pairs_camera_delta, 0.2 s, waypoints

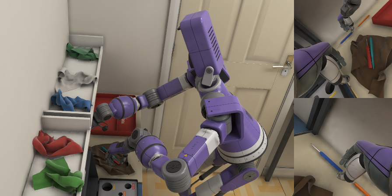R -350 227 1751, -24 80 55, -94 -5 -34, 21, tips 15 29 124, 21 64 125, 4 65 125, -13 65 121. L -139 293 1614, -9 80 59, 97 21 -14, 27, tips 15 -26 125, 21 -68 126, 4 -68 126, -12 -68 122. Base. Camera 1305, 9 -80 -59

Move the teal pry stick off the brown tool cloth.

R: position x=+22 y=-4 z=+5 rotation rx=+1.1 ry=-4.4 rz=-4.9 grip=-1 thumb thumb_x=+0 thumb_y=+1 thumb_z=+0 index index_x=+0 index_y=-1 index_z=+0 ring ring_x=+0 ring_y=-1 ring_z=+0 | L: grip=+1 index index_x=+0 index_y=+0 index_z=+0 middle middle_x=+0 middle_y=+0 middle_z=+0 ring ring_x=+0 ring_y=+0 ring_z=+0 | base forward=+0 left=+0 turn_left=+0.0
